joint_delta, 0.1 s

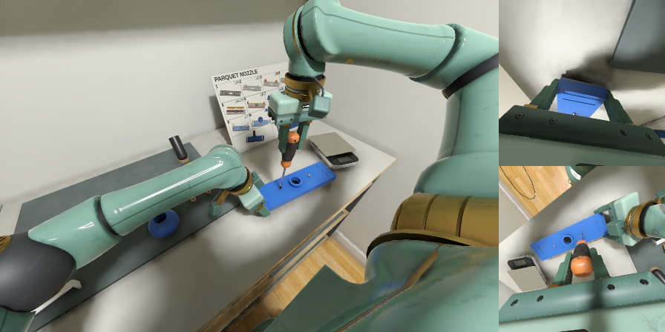R joints 152 73 -116 128 154 -121 116, 385 -318 209, 0 0 -100, 35 94 0, 31. L joints 91 -14 -90 77 102 -77 13, 399 -241 26, -7 -43 -90, 99 -16 0, 79. Torso joints 212. Base. Head -37 44. Camera 189 -49 449, 57 -43 -70, -60 -80 0

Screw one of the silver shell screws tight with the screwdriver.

R506497490502494508752491 L500500499501497502506490 B500500500
